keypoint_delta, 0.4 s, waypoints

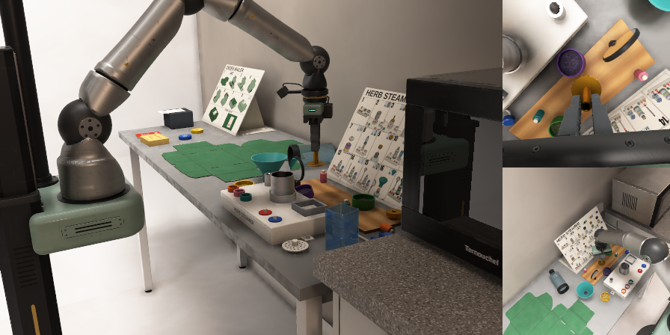R 157 343 1367, 0 100 0, 24 0 97, 13. Base. Camera 491, -1 28 96, 100 4 0

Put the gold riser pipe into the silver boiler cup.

R405478382502500513496500487
